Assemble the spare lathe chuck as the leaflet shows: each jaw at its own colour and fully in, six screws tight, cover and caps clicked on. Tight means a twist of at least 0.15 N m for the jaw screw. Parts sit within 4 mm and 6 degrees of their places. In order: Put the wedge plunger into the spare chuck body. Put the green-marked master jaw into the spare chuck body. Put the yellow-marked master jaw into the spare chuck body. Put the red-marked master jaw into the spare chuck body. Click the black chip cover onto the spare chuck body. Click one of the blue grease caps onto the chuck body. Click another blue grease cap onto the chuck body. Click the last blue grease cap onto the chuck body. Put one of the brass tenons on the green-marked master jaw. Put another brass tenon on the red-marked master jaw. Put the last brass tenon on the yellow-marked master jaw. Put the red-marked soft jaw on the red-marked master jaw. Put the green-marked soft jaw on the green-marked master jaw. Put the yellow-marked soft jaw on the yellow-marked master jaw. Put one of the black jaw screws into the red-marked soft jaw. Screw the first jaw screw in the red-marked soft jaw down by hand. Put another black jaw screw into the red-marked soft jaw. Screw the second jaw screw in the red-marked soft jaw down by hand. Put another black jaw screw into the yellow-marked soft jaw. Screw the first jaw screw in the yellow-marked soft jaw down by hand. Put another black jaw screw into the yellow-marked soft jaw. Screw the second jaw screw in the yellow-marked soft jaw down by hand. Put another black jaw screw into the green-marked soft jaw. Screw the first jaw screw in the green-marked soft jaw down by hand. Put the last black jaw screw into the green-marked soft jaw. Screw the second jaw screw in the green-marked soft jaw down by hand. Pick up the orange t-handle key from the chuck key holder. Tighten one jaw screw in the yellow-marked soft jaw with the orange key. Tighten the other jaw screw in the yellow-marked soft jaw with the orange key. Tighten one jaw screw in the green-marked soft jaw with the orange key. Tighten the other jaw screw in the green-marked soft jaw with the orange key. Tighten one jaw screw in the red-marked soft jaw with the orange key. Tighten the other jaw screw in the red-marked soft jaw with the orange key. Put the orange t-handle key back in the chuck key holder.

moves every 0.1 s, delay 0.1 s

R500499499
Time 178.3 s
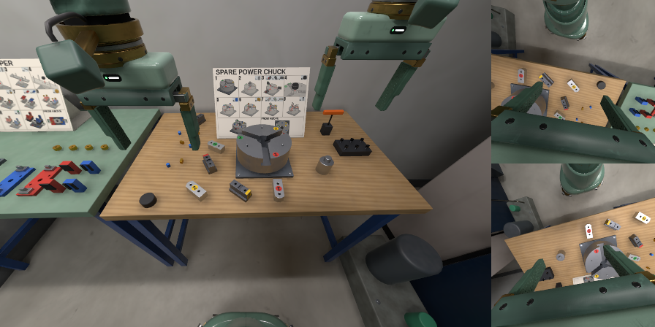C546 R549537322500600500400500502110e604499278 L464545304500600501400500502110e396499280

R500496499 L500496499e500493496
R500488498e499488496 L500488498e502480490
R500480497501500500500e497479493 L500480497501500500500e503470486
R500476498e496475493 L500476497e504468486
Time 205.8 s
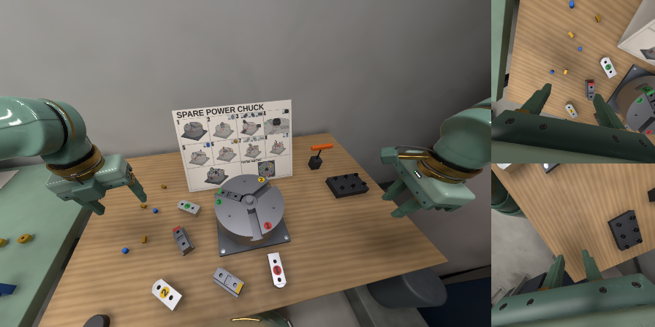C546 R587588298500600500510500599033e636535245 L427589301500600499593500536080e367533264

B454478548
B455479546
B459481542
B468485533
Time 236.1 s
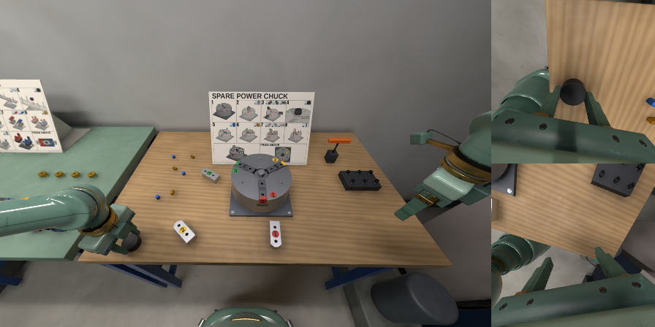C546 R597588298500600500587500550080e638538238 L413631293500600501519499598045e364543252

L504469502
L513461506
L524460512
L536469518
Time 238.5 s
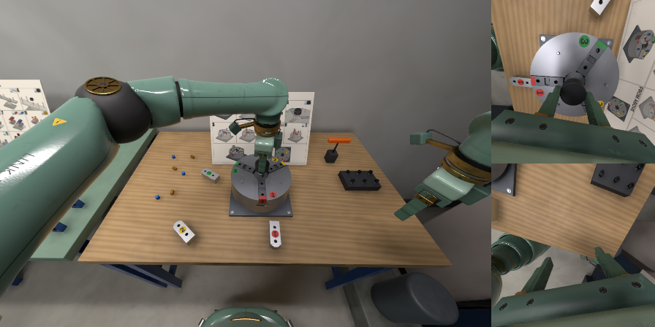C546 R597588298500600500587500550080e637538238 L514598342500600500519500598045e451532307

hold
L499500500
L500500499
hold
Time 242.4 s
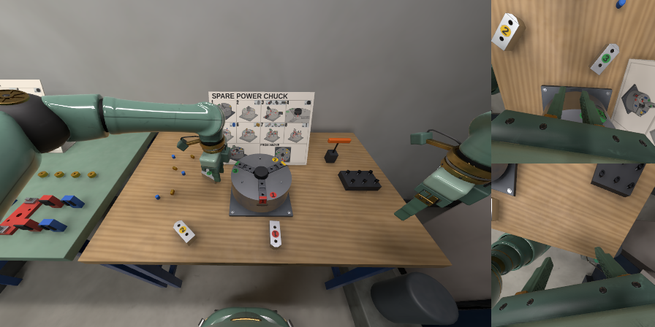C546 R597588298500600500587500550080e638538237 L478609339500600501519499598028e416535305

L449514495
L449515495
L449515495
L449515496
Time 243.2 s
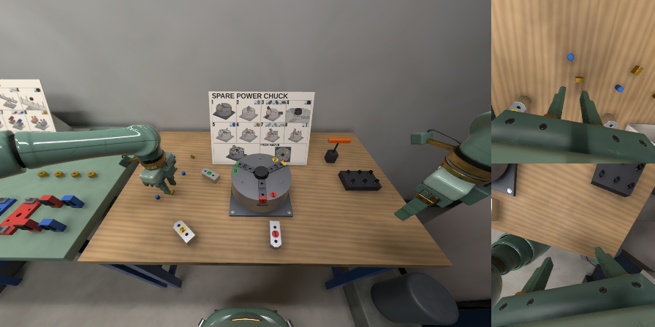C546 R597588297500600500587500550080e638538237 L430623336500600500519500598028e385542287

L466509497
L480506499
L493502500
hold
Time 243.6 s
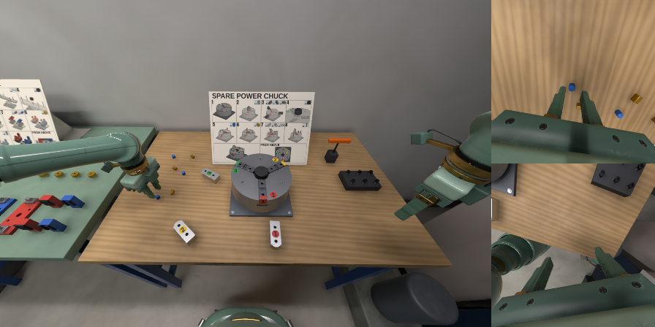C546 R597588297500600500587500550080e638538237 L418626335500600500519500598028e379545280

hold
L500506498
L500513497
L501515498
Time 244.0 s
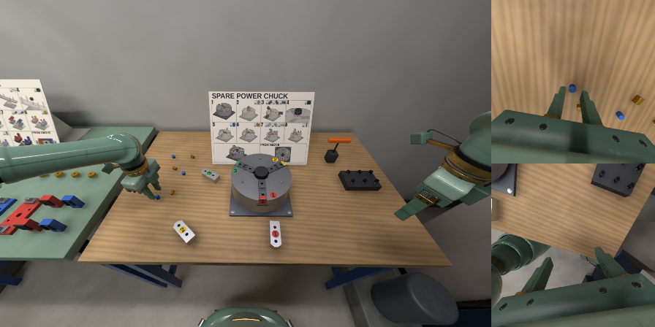C546 R597588297500600500587500550080e638538237 L418628334500600500519500598028e379545280

L501513499
L500508499
hold
hold
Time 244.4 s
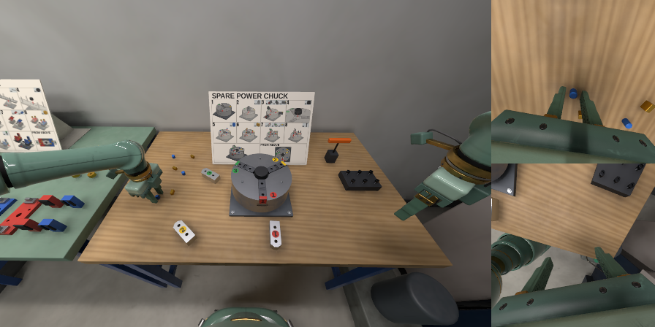C546 R597588297500600500587500550080e638538237 L418633334500600500519500598028e380548280

L500499500501500500472
hold
L500500500500500500500
hold
hold
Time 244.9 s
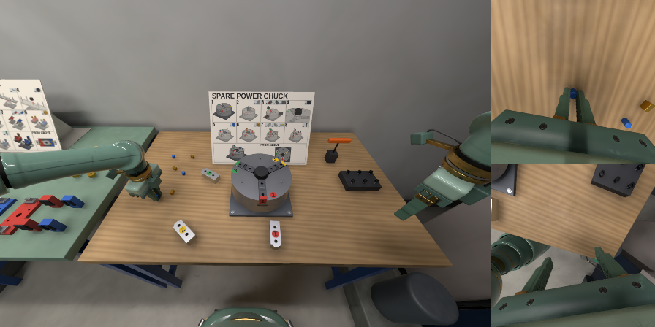C546 R597588297500600500587500550080e638538237 L418633334500600500519500598013e380548280

hold
L501485499
L505472499
L521471500e504484506
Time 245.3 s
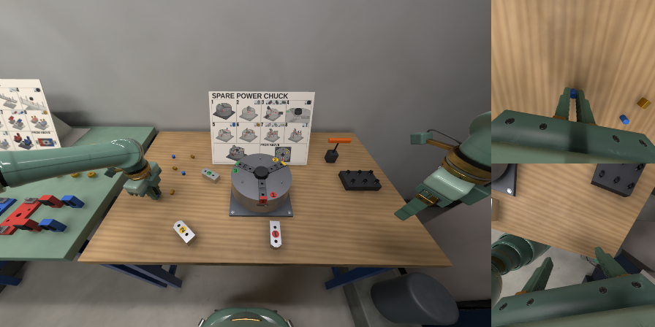C546 R597588297500600500587500550080e638538237 L418631334500600500519500598013e379547279

L538478500
L548482500
L550485499
L550485499
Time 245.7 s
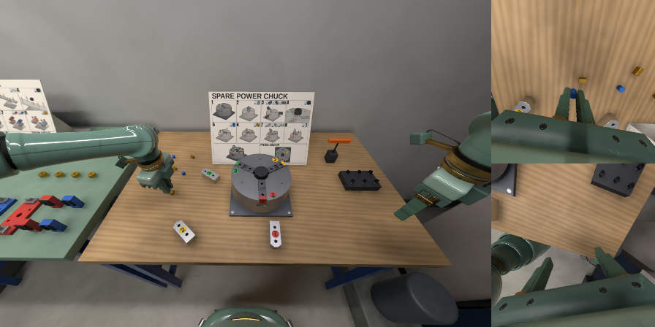C546 R597588298500600500587500550080e638538237 L435620334500600500519500598013e384542285

L549485499500500500500
L549486499
L550486500
L550485500e537488521
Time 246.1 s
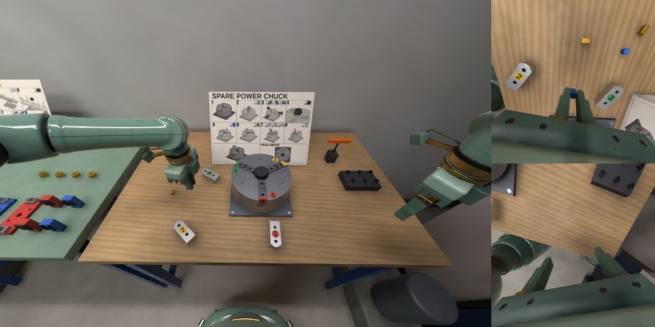C546 R597588298500600500587500550080e638538238 L457614334499600500519500598013e396538295

L550485499
L549485499
L550485499
L549486499
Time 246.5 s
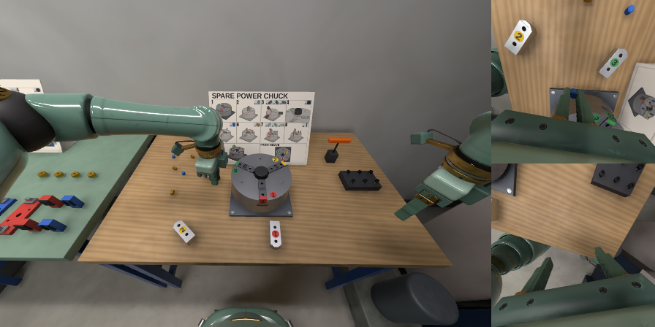C546 R597588297500600500587500550080e638538237 L478607333499600500519500598013e413533303

L547487499
L535493500
L522500500
L509502499
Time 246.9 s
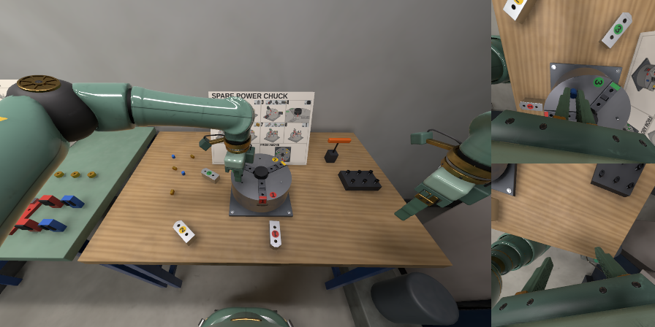C546 R597588297500600500587500550080e637538238 L496603333499600500519500598013e429531307

L502501499
hold
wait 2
L499501500
L500503500
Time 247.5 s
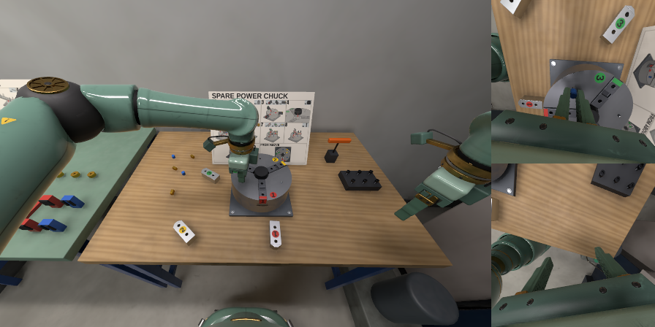C546 R597588297500600500587500550080e638538237 L498604333500600501519500598013e432532307

L500503500500500499500
L500503500
L499504500
L499505500
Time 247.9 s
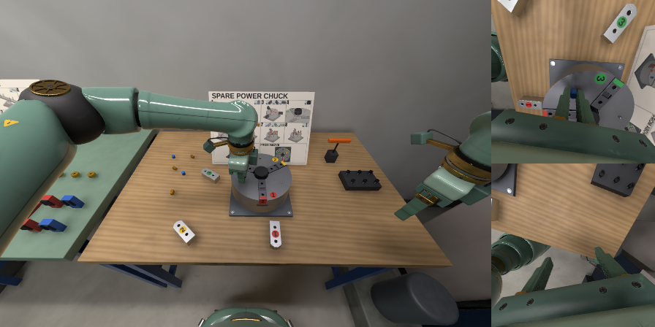C546 R597588297500600500587500550080e638538237 L498605333501600500519500598013e432533307

L500505500
L500505500
L500505500
L500505500
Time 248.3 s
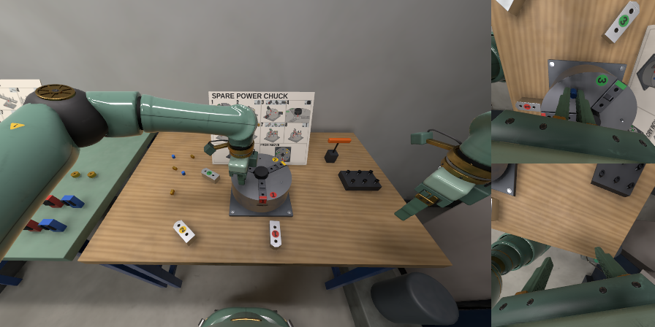C546 R597588297500600500587500550080e638538237 L498608333500600500519500598013e432535308

hold
L500500500
hold
hold
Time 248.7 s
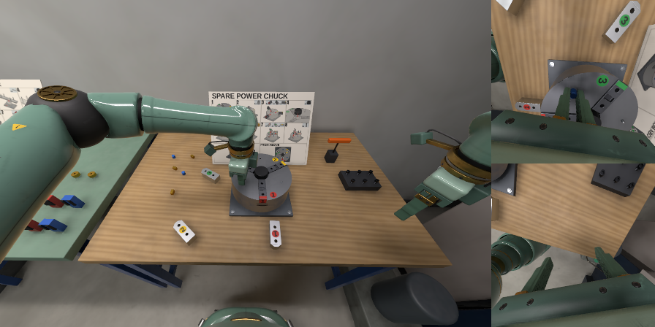C546 R597588297500600500587500550080e638538238 L498608333500600500519500598013e432535308

hold
hold
hold
L500499501500500500515
L500499500500500500510
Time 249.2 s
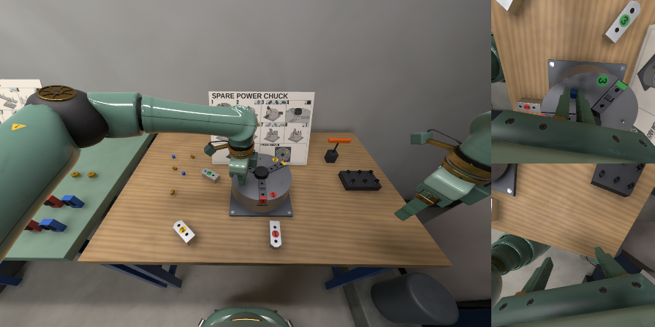C546 R597588297500600500587500550080e638538237 L498608333500600500519500598013e432535308

hold
L500493499
L499483499
L499471500
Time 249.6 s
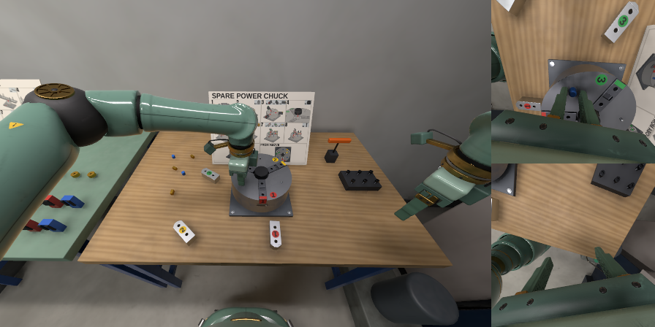C546 R597588297500600500587500550080e638538237 L498606333501600500519500598023e432534307

L500462500
L500463500
L500471499
L500483499
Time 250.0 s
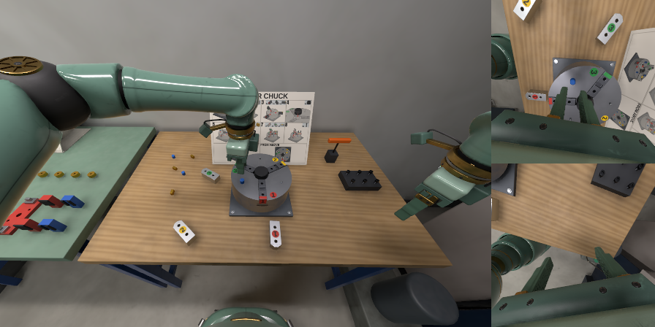C546 R597588297500600500587500550080e638538238 L497591333501600500519499598023e431525306

L500493500
hold
hold
L500499499
B501502495
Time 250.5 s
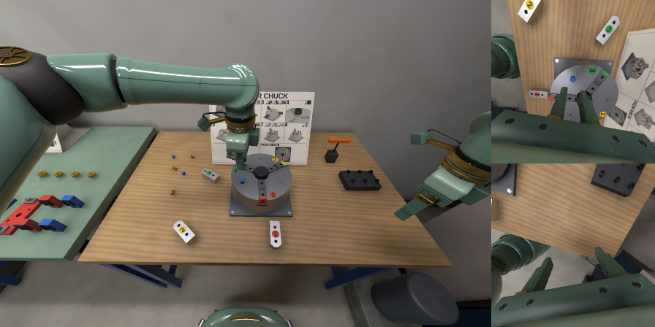C546 R597588297500600500587500550080e638538237 L497588333500600500519500598023e431523306

B503505482
B506510466
B509515451
B511517441
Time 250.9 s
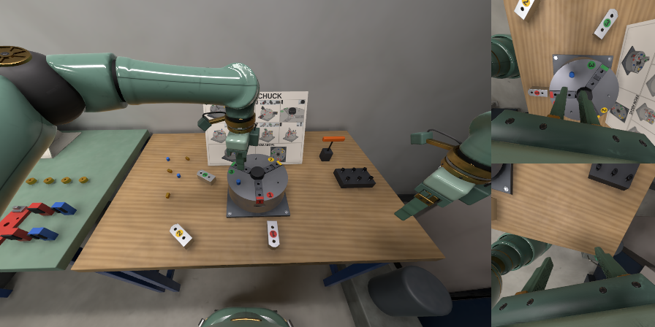C546 R597588297500600500587500550080e637538238 L497588333500600500519500598023e431523306

B513518436
B513519435
B511518440
B509515451
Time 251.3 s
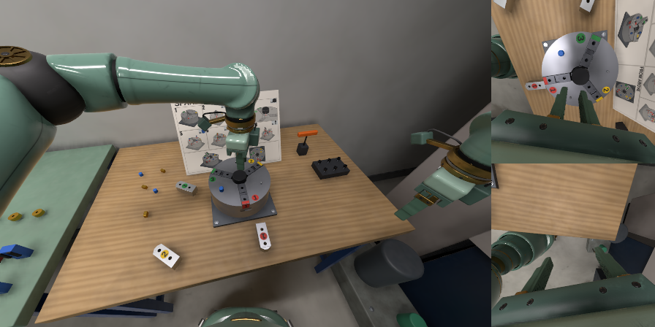C546 R597588297500600500587500550080e638538237 L498588333500600500519500598023e431523306

B507510465
B503505482
hold
hold
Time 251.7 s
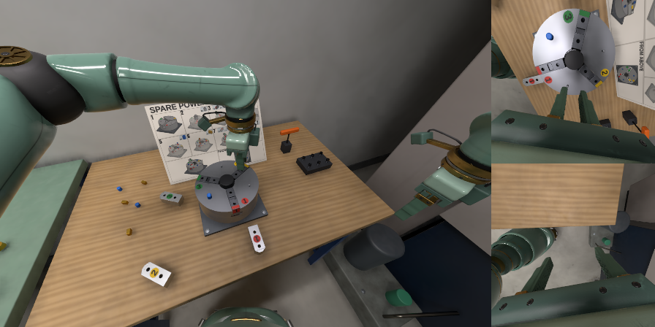C546 R597588297500600500587500550080e638538237 L498588333500600500519500598023e431523305

hold
hold
L500500500
hold
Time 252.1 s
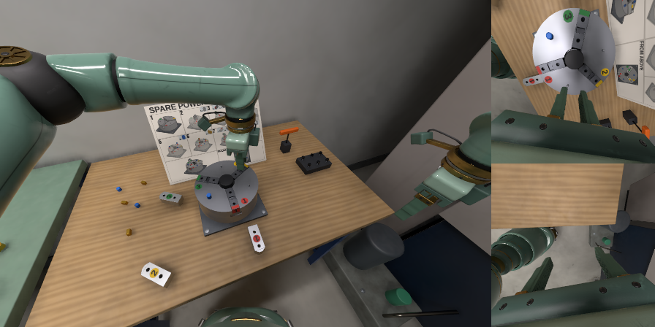C546 R597588297500600500587500550080e638538237 L498588333500600500519500598023e431523306

hold
L486504501500500500506
L472509502
L460512503
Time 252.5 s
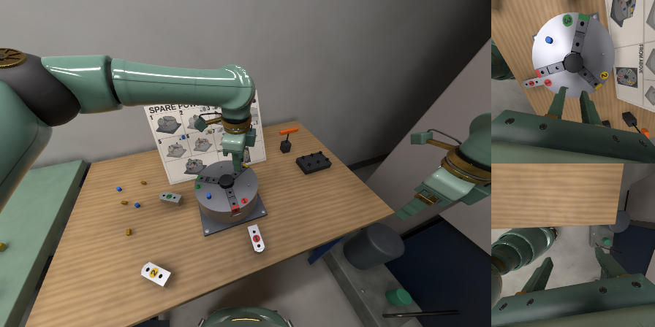C546 R597588297500600500587500550080e637538237 L493589334500600500519500598029e428523306

L453514503
L450515503
L450515504
L451515504
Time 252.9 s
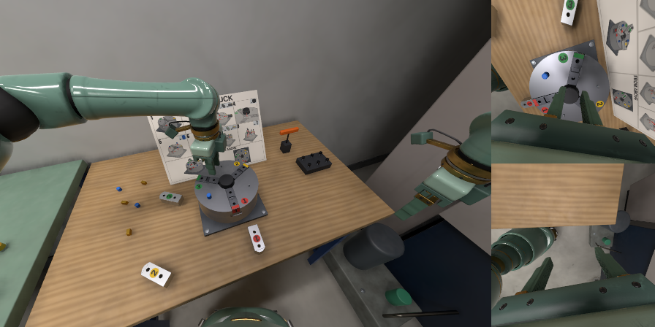C546 R597588297500600500587500550080e638538237 L474595335501600500519500598029e412528302

L451515503
L451516503
L451515504
L451515504
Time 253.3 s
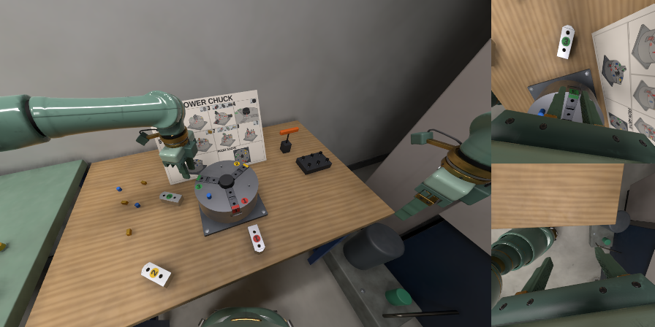C546 R597588297500600500587500550080e638538237 L452603337501600500519500598029e396534295

L451515504
L450516504e478507481
L450515504
L451514504
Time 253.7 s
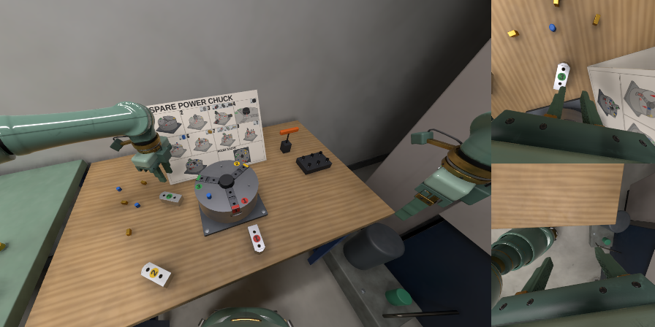C546 R597587297500600500587500550080e638537237 L430609339501600500519500598029e385538286

L451515504
L451515504
L451515504
L451515504
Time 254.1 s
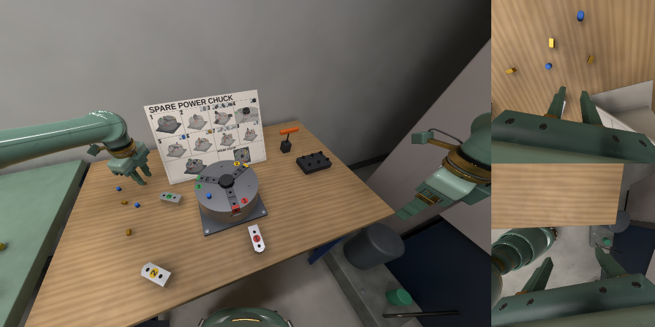C546 R597587297500600500587500550080e638538237 L409616341501600499519500598029e378542279

L451515504
L450515504
L452514504e499505497
L459512504501500501500
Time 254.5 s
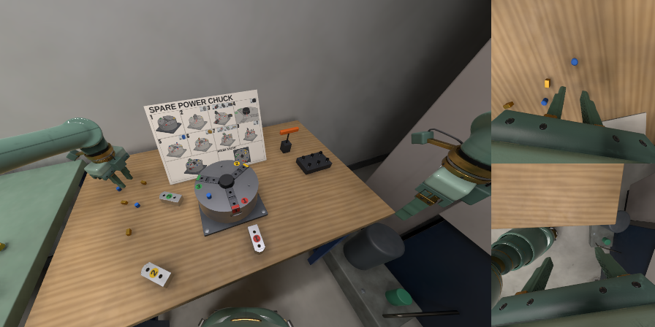C546 R597587297500600500587500550080e638538237 L387623343501600499519501598029e376546275

L470509503
L484505502
hold
hold
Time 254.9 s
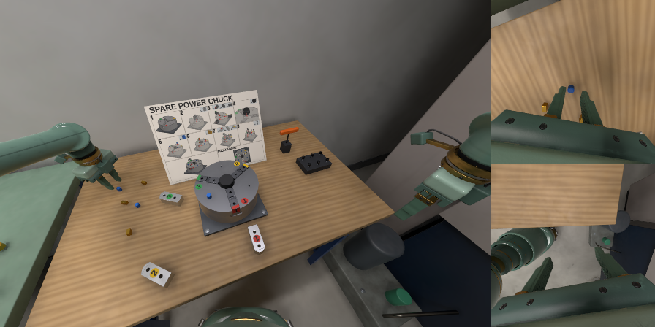C546 R597588297500600500587500550080e638538237 L376626344500600500519500598029e376548275

hold
L502506497
L503513495
L502515496
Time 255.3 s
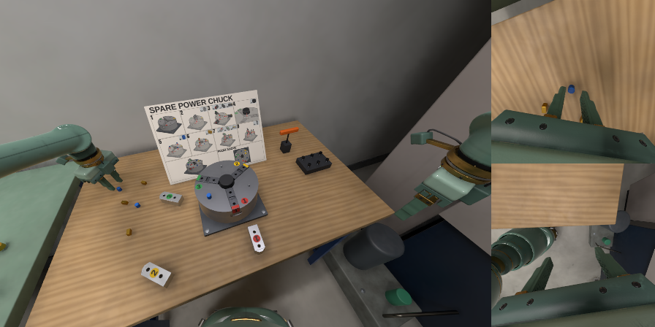C546 R597588297500600500587500550080e638538237 L377628343500600500519500598029e376549275

L501513498
L500508500
hold
hold
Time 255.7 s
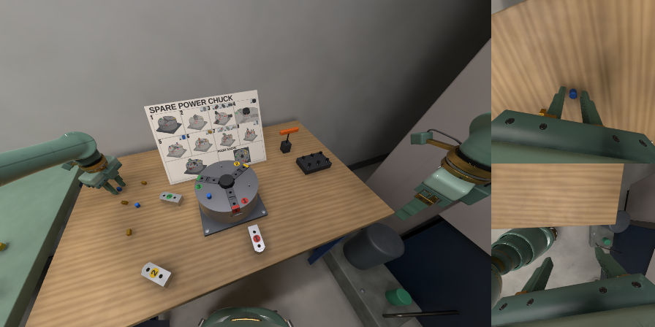C546 R597588297500600500587500550080e638538237 L377633343500600500519500598029e377551275

L500499499501500500471
hold
hold
hold
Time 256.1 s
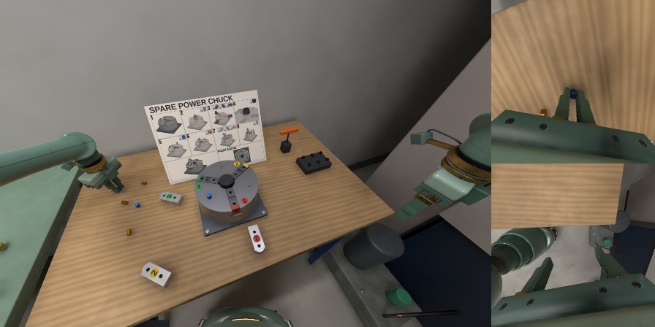C546 R597588297500600500587500550080e638538237 L377633343500600501519499598013e376551275

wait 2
L502486499
L506472498
L519470492499500500500
L535475487
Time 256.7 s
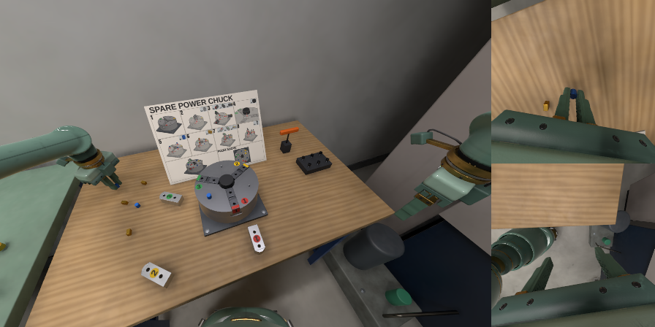C546 R597588297500600500587500550080e638538237 L379626342500600501519499598013e375548273

L545480487e496487495
L549483490
L551486494
L551488499
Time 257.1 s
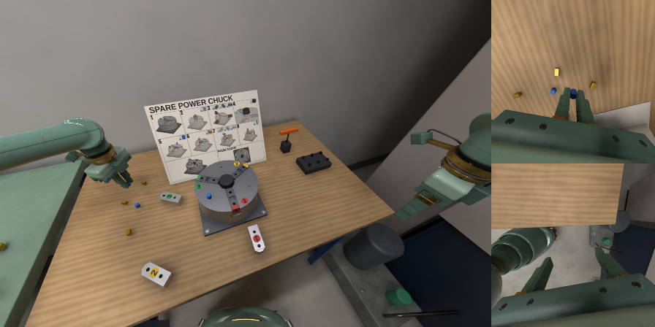C546 R597588297500600500587500550080e638538238 L399617337499600501519499598013e373543271

L551489505
L550490508
L551490509e523492527
L551490509
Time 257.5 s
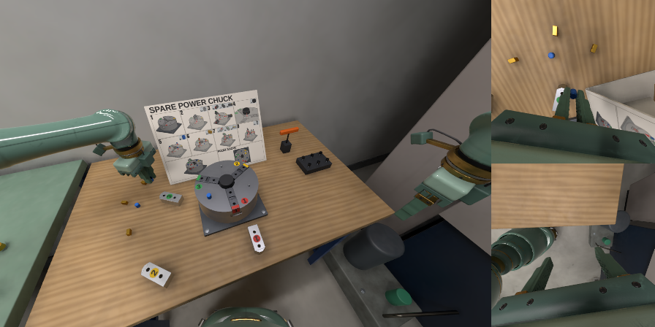C546 R597588297500600500587500550080e638538237 L421613340500600500519500598013e379542280

L551490510500500500500
L551491509
L549491509
L550490510
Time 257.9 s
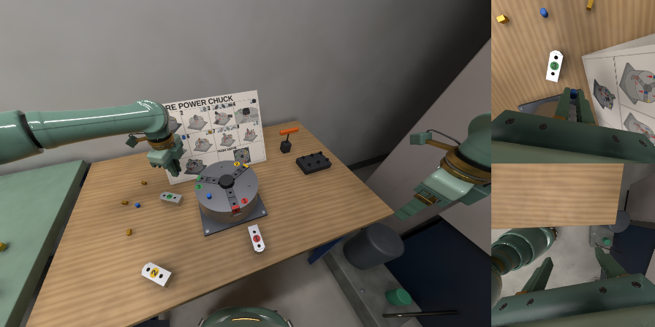C546 R597588298500600500587500550080e638538237 L443609344499600500519500598013e392539292

L551489510
L550490510
L549490510
L547491509e541494515
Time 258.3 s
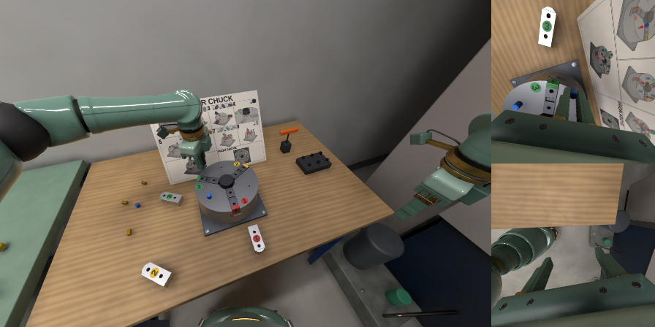C546 R597588298500600500587500550080e638538238 L465605348499600500519500598013e408537302

L535497506
L521502503
L510502502
hold
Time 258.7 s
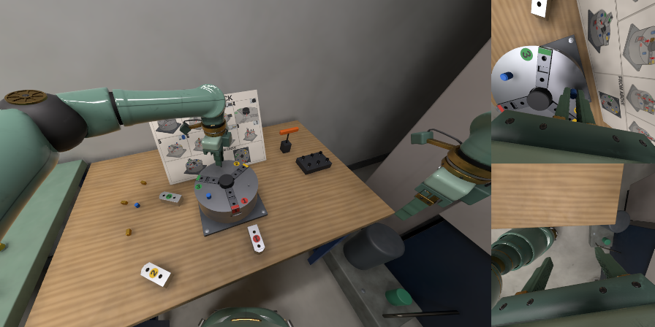C546 R597588297500600500587500550080e638538237 L478603351499600500519500598013e422536306

hold
hold
L499501499
L499502499
L499503499
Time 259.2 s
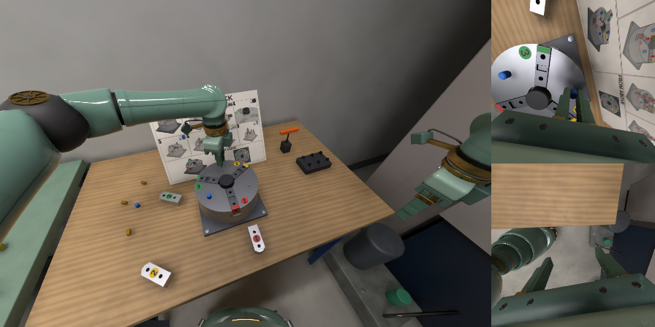C546 R597588297500600500587500550080e638538237 L479604351500600500519500598013e423536306

L499504499500500499500
L499504499
L500504499
L500504499
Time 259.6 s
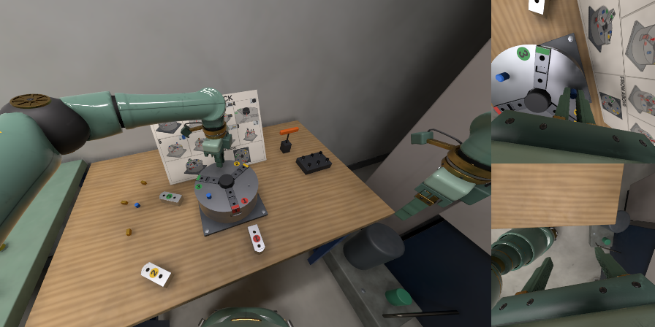C546 R597588297500600500587500550080e638538237 L478606351500600500519500598013e422537306

L500505500
L499506500
L500505499
L500505499
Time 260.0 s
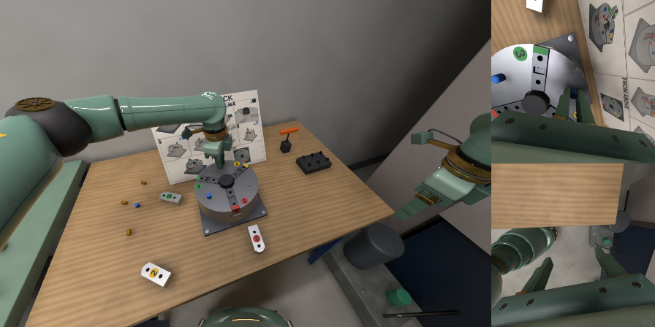C546 R597588297500600500587500550080e638538237 L478608351501600500519500598013e422539306

hold
L500500500500500500500
hold
hold
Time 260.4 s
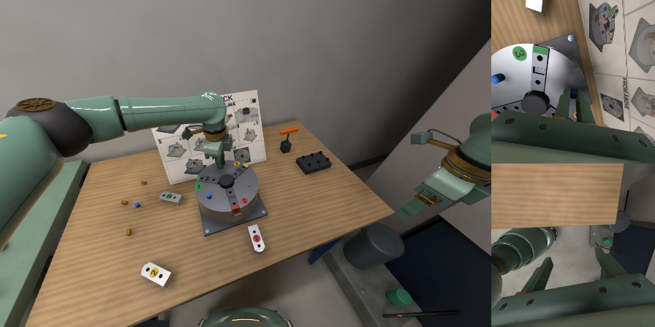C546 R597588297500600500587500550080e638538237 L478608351500600501519499598013e422539306

hold
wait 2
L500500500500500500514
L500500499499500500510
L500499499
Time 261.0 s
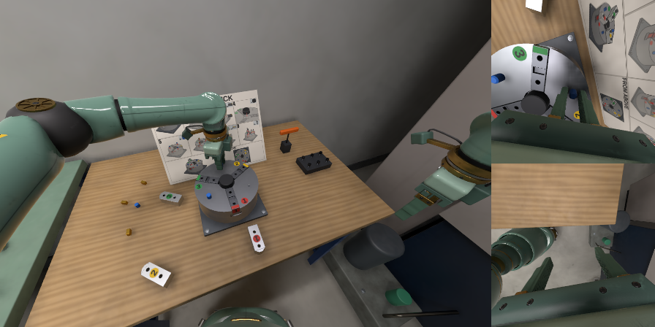C546 R597588297500600500587500550080e638538237 L478608351500600501519499598027e422539306

L499490499500500500500
L499477500
L488479496
L469493489500500500505
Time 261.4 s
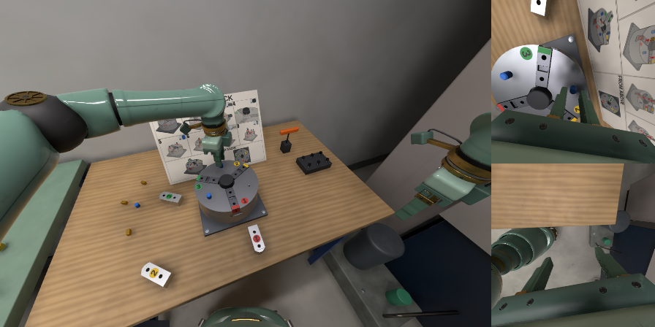C546 R597588297500600500587500550080e638538237 L478602350501600500519500598023e422536306

L457506486
L453513485
L453517484499500501500
L454517484
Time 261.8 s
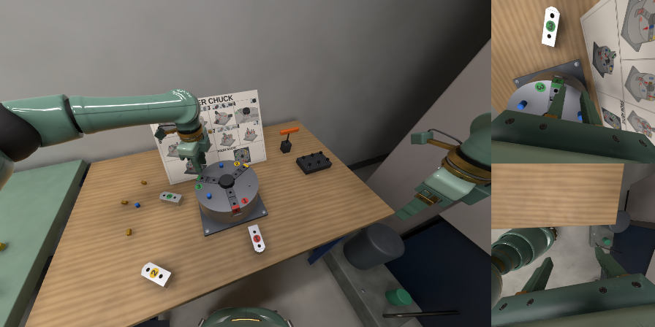C546 R597588297500600500587500550080e638538237 L460605345501600500519499598028e406536301

L454517484
L453516484
L454516484e469505474
L454516485
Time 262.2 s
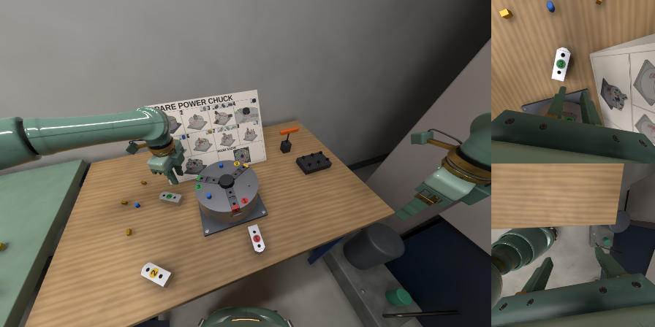C546 R597588297500600500587500550080e638538237 L442612339500600500519500598028e390540291

L454516485
L454517484
L453517485
L454516485
